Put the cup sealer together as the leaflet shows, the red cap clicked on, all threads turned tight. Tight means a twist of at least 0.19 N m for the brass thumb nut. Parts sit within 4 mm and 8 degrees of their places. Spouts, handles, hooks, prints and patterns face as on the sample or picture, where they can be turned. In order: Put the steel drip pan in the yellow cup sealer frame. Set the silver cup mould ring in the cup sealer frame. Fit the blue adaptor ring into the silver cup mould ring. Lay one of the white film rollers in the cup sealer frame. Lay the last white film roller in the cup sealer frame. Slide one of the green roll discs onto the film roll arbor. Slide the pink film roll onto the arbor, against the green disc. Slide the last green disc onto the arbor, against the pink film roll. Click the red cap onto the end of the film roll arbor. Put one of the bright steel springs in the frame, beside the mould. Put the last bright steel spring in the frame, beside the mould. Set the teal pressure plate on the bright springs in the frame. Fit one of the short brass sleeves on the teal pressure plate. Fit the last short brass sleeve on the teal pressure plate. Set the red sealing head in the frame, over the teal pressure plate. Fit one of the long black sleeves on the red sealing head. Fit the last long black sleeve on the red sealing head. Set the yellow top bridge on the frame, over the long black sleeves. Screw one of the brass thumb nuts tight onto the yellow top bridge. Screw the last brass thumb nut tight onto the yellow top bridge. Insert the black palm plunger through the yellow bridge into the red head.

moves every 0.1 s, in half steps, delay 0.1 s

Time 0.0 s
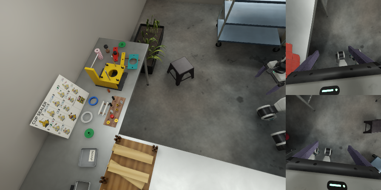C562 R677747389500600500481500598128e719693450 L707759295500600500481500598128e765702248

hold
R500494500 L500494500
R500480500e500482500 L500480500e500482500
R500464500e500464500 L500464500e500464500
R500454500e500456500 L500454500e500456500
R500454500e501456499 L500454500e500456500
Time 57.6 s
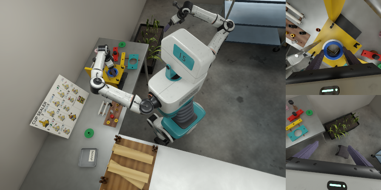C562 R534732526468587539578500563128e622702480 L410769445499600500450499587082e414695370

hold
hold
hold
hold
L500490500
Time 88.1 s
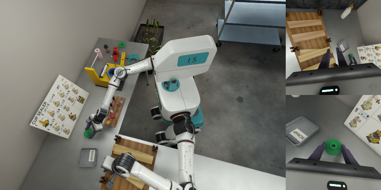C562 R366798324439571465450500587068e440725410 L433726256450586491418456536025e528701234

hold
R501500499
hold
hold
hold
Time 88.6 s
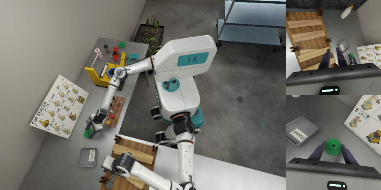C562 R366798324439571465450500587068e440725410 L433726256450586491418456536025e528701234

R500486500
R501470501499502499500
R502446514494506497500
R506428530492508494500
R508416547486514488500
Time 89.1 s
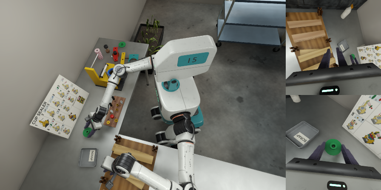C562 R367787327439571464453504588068e438718416 L433726256450586491418456536025e528701234

R510414558482518484500
R511412563481518485500e499446579
R513412564481518485500
R513412564480520484500
R510414564481520482500
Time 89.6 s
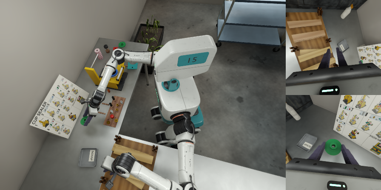C562 R370763344443572461471526592068e439705438 L433726256450586491418456536025e528701234

R510412564481520482500
R511412563481520485500
R513412564481520485500
R511414566480520484500
R511418571480520484500
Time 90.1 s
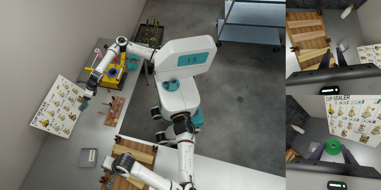C562 R373741360446573459492544589068e444699452 L433726256450586491418456536025e528701234

R512424576480520484500
R512432581478520482500
R512440587478522482500
R513452594481522482500e543494561
R514460598480522484500
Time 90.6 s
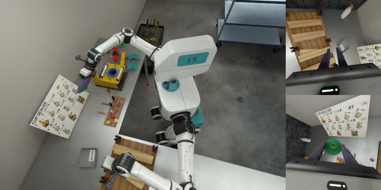C562 R377721385449573454520562576068e455695472 L433726257450586491418456536025e528701234

R512470602480520484500
R511480604480520484500
R511488607480520484500
R511496607481520482500
R511498607482520484500
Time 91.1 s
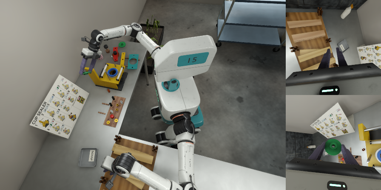C562 R381716414451570449543571556068e468701488 L433726257450586491418456536025e528701234

R511500607481520485500
R512500608481520485500
R512500608481520485500
R511502607482520484500e537510523
R511504607482520484500e533506518
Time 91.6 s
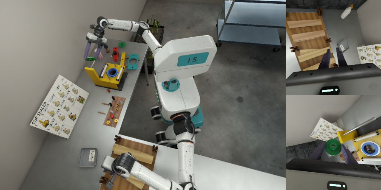C562 R384716441450568446560572535068e479707496 L433726257450586491418456536025e528701234

R509512605480520484500
R508524604478522482500
R504538599478522482500
R502550591478522482500
R499564582478524482500
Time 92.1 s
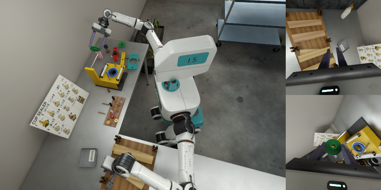C562 R386722469450564442576565507068e487710500 L433726256450586491418456536025e528701234

R500574574478524482500
R497578559481522485500
R495574545485518487500
R496556528489512491500
R498534515493508495500
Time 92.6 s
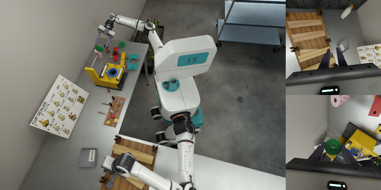C562 R386743486448560440583551479068e491715502 L433726257450586491418456536025e528701234

R501516507497504497500
hold
hold
R499500499
hold
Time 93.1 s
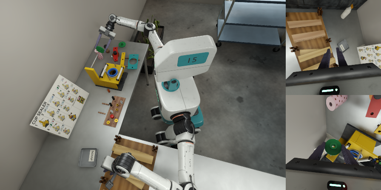C562 R386745487448560440584550477068e491715502 L433726256450586491418456536025e528701234

hold
R496500490
R493500477503498500500
R490498466
R490498463
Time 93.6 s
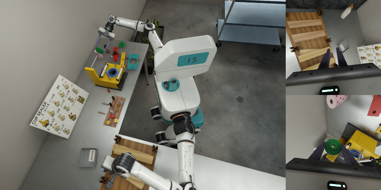C562 R384745483448561440584550478068e491715502 L433726257450586491418456536025e528701234

R491500470
R494500478
R495500483
R496500484
R497500479
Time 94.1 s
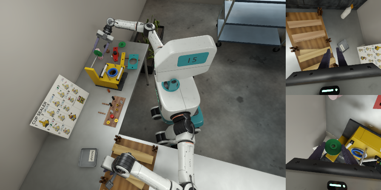C562 R382745476448561440584550478068e490715502 L433726257450586491418456536025e528701234

R493498471
R489498458
R485498446
R486498440
R486498440
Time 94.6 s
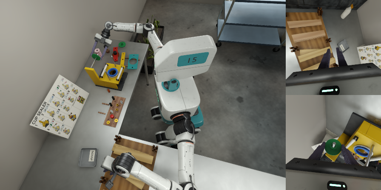C562 R379745464448561440584550479068e488715501 L433726256450586491418456536025e528701234

R486498440e485490492
R484498438
R484498438
R486498440
R487498447
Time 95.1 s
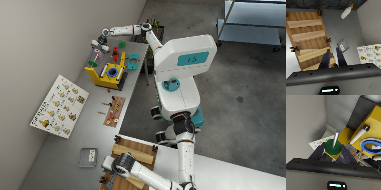C562 R375745447448561440584550479068e483714499 L433726257450586491418456536025e528700234

R488498454
R492498464
R495498477
R498498491
hold
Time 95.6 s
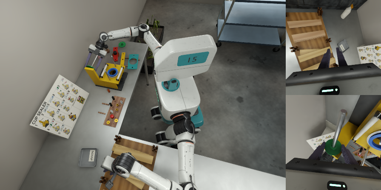C562 R373745439448561440584550479068e480713497 L433726256450586491418456536025e528700234

R500498500
hold
R500500500500500500520
hold
hold
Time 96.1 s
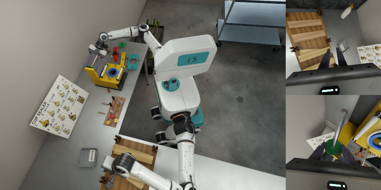C562 R373745439448561440584550479072e480713497 L433726257450586491418456536025e528700234

hold
hold
hold
hold
R507492507
